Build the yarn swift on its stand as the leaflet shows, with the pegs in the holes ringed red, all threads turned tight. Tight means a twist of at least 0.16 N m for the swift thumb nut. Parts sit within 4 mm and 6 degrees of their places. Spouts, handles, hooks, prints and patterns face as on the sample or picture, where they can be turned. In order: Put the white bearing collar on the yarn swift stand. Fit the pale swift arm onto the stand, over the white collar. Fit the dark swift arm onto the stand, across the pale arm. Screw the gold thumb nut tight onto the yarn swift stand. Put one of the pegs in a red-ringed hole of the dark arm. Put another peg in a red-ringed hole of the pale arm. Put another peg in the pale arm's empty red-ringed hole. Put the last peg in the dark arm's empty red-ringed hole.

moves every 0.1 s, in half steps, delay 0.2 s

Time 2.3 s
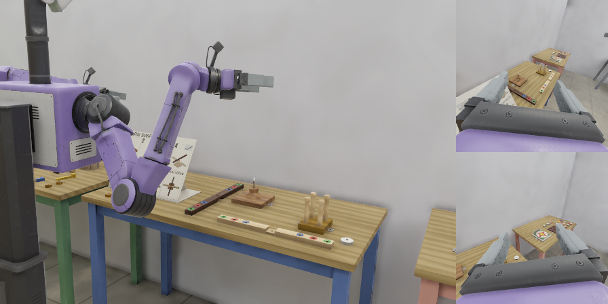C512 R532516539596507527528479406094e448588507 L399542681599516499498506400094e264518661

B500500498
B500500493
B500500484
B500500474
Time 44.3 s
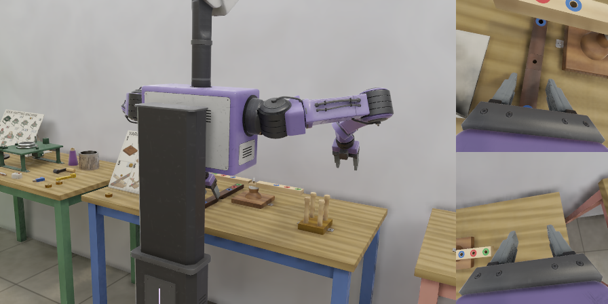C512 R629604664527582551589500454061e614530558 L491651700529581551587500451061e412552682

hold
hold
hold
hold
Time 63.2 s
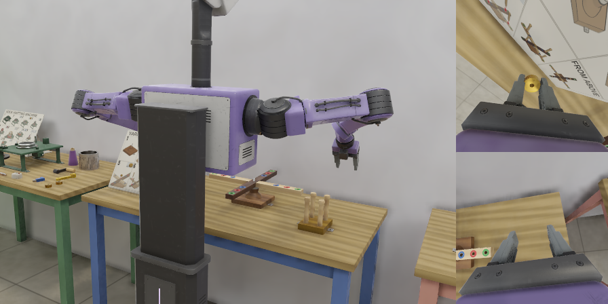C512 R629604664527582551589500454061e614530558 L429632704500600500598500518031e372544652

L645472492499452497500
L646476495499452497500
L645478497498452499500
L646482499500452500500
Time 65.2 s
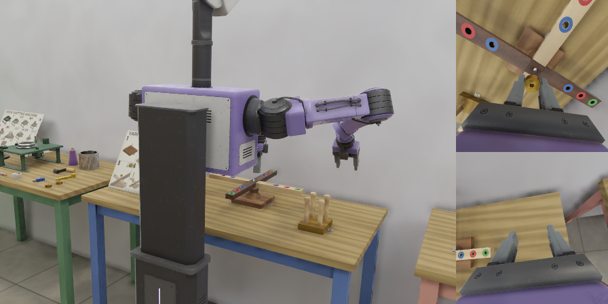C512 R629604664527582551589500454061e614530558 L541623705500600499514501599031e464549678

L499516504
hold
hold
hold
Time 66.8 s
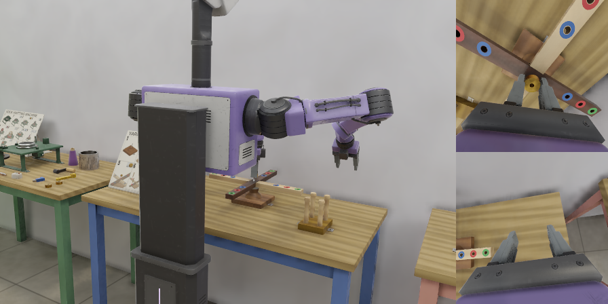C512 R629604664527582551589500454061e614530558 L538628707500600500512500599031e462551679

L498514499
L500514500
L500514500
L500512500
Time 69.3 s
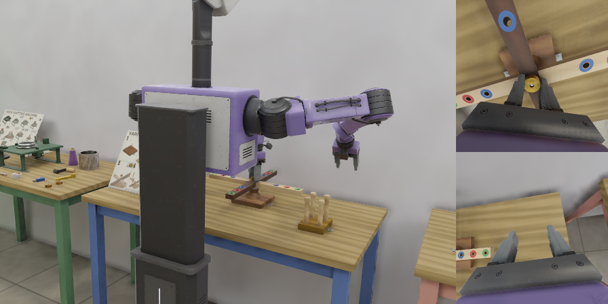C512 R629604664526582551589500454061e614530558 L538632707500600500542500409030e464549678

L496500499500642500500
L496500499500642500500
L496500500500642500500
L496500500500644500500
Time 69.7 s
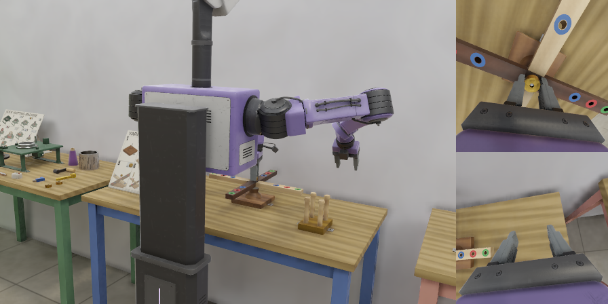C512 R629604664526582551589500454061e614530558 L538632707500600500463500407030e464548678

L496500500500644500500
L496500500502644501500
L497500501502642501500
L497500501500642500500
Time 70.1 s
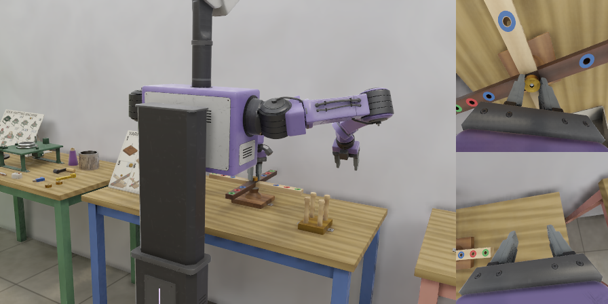C512 R629604664526582551589500454061e614530558 L538632707500600500407500462030e464547678

L497500501500636500500
L497500501500598500500
L497500501500556500500
hold
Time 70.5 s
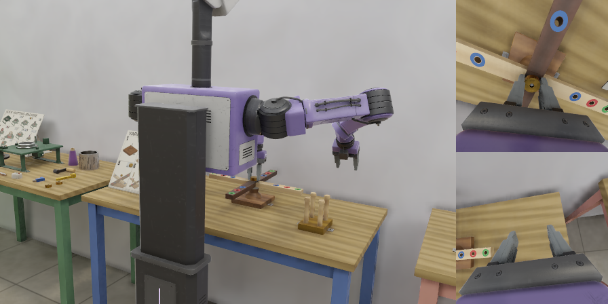C512 R629604664526582551589500454061e614530558 L538632707500600500408500540030e465547678

hold
hold
hold
L497500501500500500511
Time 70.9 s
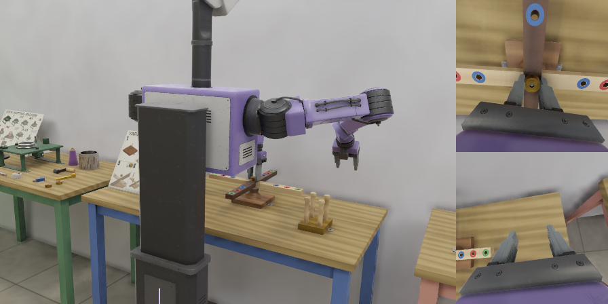C512 R629604664526582551589500454061e614530558 L538632707500600500421500561030e465546678

hold
hold
hold
L503500499500474500500
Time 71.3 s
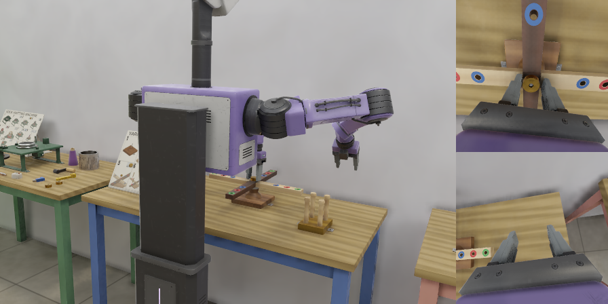C512 R629604664527582551589500454061e614530558 L537632707500600500421500561041e465546678

L503500499500432500500
L501500498500390500500
L500500500500366500500
L499500502500358500500
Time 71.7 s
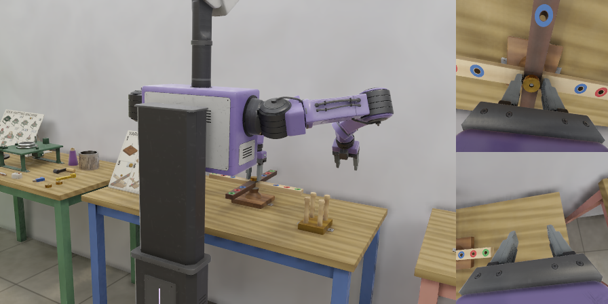C512 R629604664526582551589500454061e614530558 L538632707500600500410500543041e465547678

L500500500500356500500
L500500500500354500500
L500500500500354500500
L500500500500354500500
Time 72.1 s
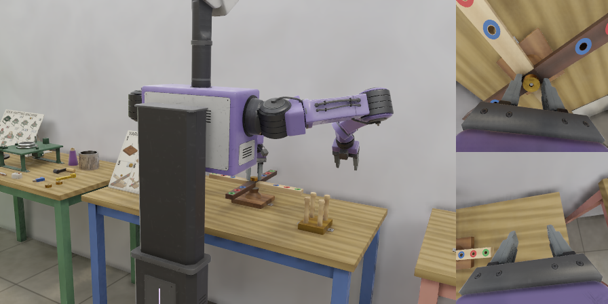C512 R629604664527582551589500454061e614530558 L538632707500600500406500466041e465547678

L500498500500354500500
L498498499500354500500
L498500499500354500500
L498500499500354500500
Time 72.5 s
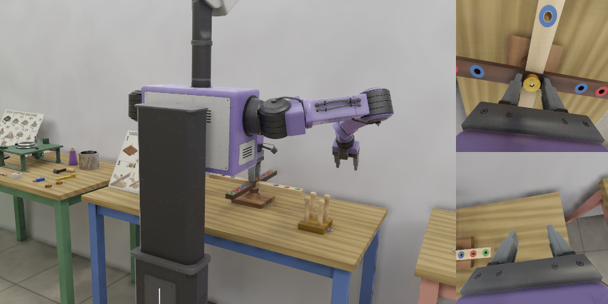C512 R629604664527582551589500454061e614530558 L538632707500600500461500408041e464548678

L500500500500354500500
L500500500500354500500
L500500500499354502500
L500500500499354502500
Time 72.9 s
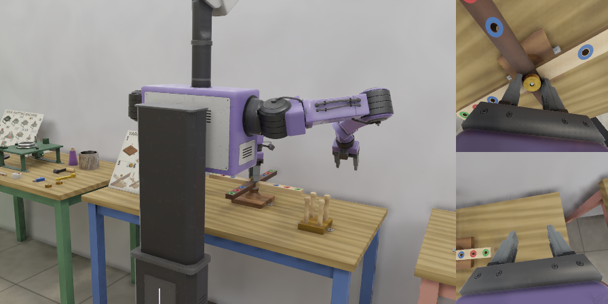C512 R629604664527582551589500454061e614530558 L537632707500600500541500409041e463549679

L500500500500354500500
L500500500500354500500
L500500500500356500500
L500500500500356500500
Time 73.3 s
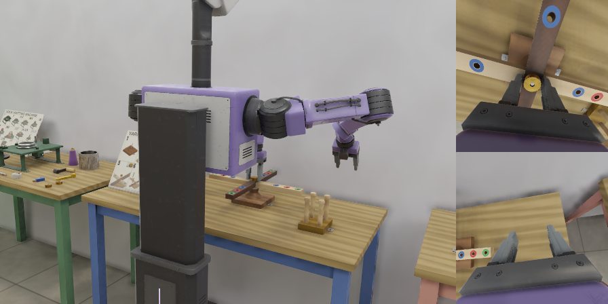C512 R629604664526582551589500454061e614530558 L538632707500600500595500468041e463550678

L500500500500354500500
L500500500500354500500
L500500500499354502500
L500500500499354502500
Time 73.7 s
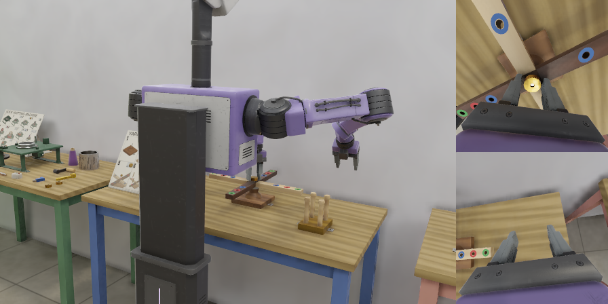C512 R629604664527582551589500454061e614530558 L538632707500600500588500547041e463551679

L500500500500354500500
L498500499500354500500
L498500499500354500500
L498498499500380500500
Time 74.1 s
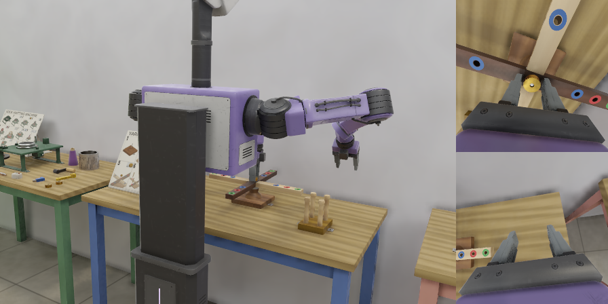C512 R629604664526582551589500454061e614530558 L538632707500600500525500597041e463552678

L500500500500422500500
hold
L500500500
L500500500500498500460
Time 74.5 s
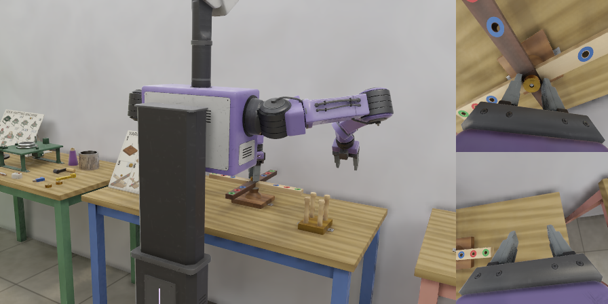C512 R629604664527582551589500454061e614530558 L538632707500600500464500593041e462554679

hold
hold
hold
L500500500500524500500
L500500500500568500500
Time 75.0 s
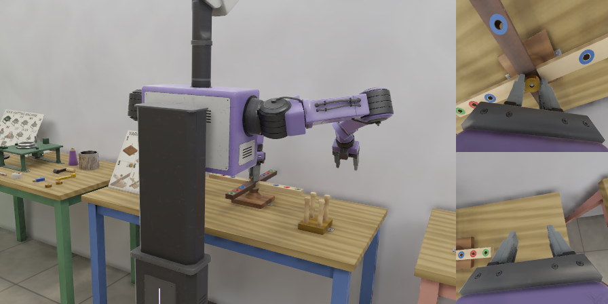C512 R629604664527582551589500454061e614530558 L538632707500600500461500592030e462554678

L500500500500610500500
L500500500500634500500
L500500500500642500500
L498500499500644500500
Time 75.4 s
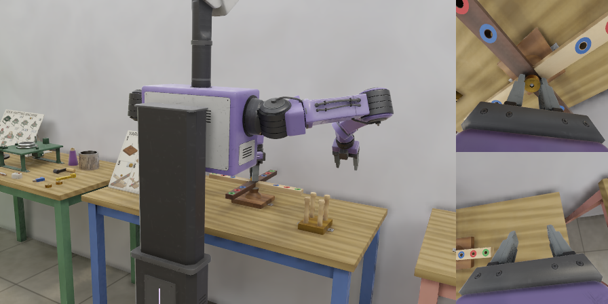C512 R629604664527582551589500454061e614530558 L538632707500600500490500599030e462553678

L498500499500646500500
L498500499500646500500
L498500499500646500500
L498500499500646500500
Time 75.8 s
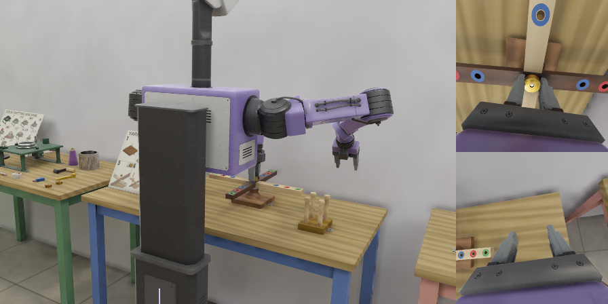C512 R629604664526582551589500454061e614530558 L538632707500600500564500576030e463552678

L499500497500646500500
L499500497500646500500
L499500497500646500500
L496500499500646500500
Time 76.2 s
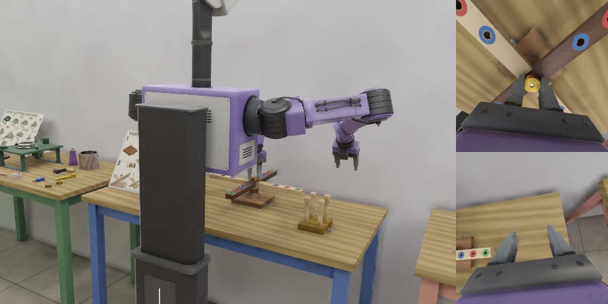C512 R629604664526582551589500454061e614530558 L538632707500600500600500505030e463550678

L496500499500646500500
L496500499500646500500
L496500499500646500500
L496500499500646500500
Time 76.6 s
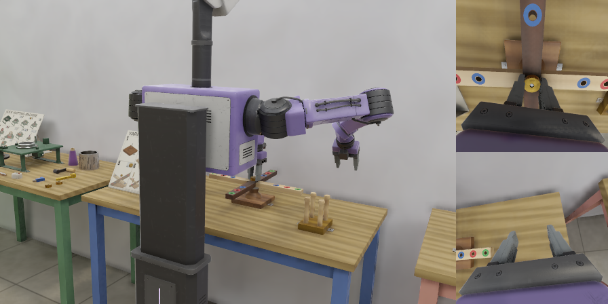C512 R629604664526582551589500454061e614530558 L538632707500600500571500430030e464549678

L496500499500646500500
L496500499500646500500
L496500499500646500500
L496500500500646500500
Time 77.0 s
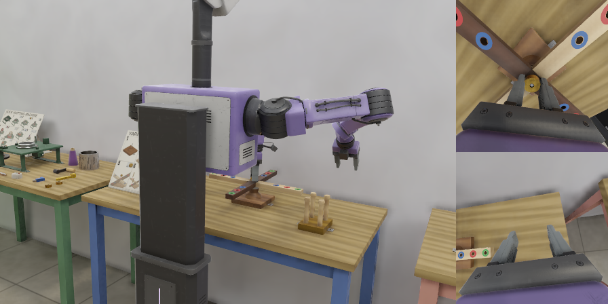C512 R629604664526582551589500454061e614530558 L538632707500600500497500400030e464548678

L496500500500646500500
L496500500500646500500
L497500501500646500500
L497500501500646500500
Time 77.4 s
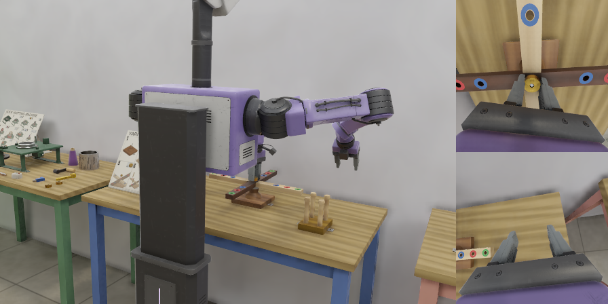C512 R629604664526582551589500454061e614530558 L538632707501600500425501434030e464548678

L497500501500646500500
L497500501500646500500
L497500501500620500500
L497500501500576500500
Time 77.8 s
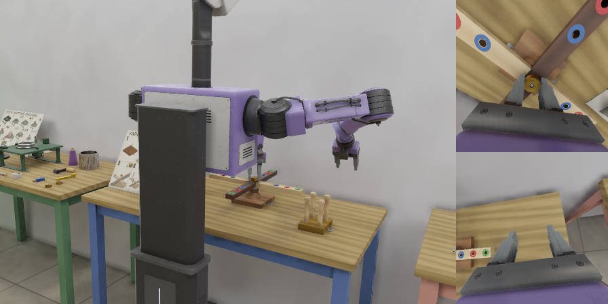C512 R629604664526582551589500454061e614530558 L538633707500600500401500511030e465547678

L497500501500536500500
hold
hold
hold
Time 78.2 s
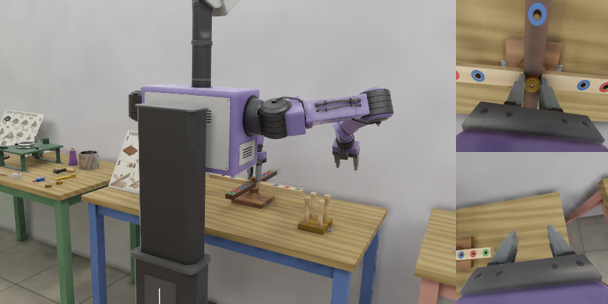C512 R629604664526582551589500454061e614530558 L538633707500600500420500559030e465547678

L497500501500500500511
hold
hold
hold
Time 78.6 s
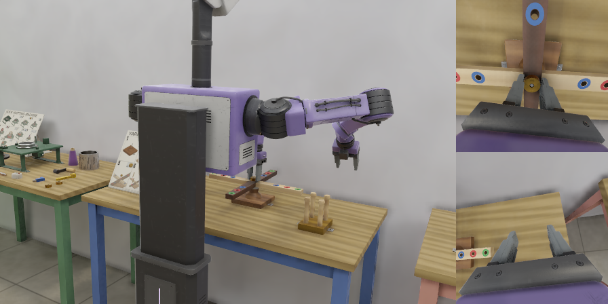C512 R629604664526582551589500454061e614530558 L538633707500600500421500561041e465547678

L501498498500492500500
L501500498500454500500
L500500500500410500500
L500500500500376500500
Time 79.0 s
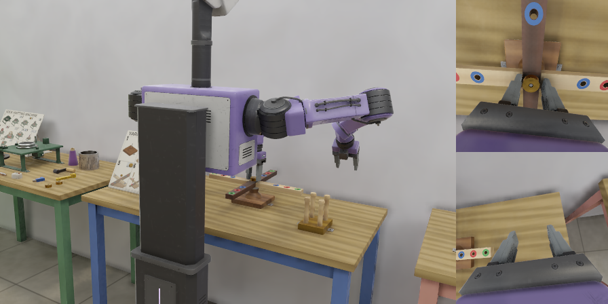C512 R629604664526582551589500454061e614530558 L537633707500600500420500560041e465547678

L500500500500360500500
L500498500500356500500
L500500500500354500500
L500500500500354500500
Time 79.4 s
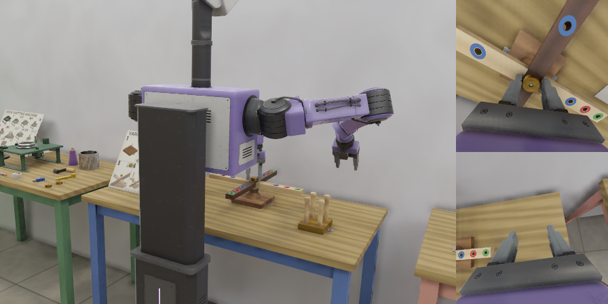C512 R629604664527582551589500454061e614530558 L537633707500600500400500507041e465547678

L500500500500354500500
L500500500500354500500
L500500500500354500500
L500500500500354500500
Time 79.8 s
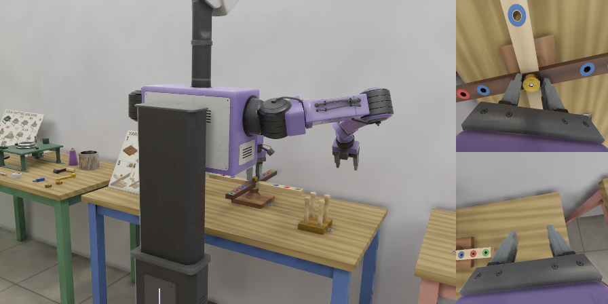C512 R629604664527582551589500454061e614530558 L538633707500600500427500431041e464548678

L500500500500354500500
L500500500499354502500
L498500499499354502500
L500498500500354500500
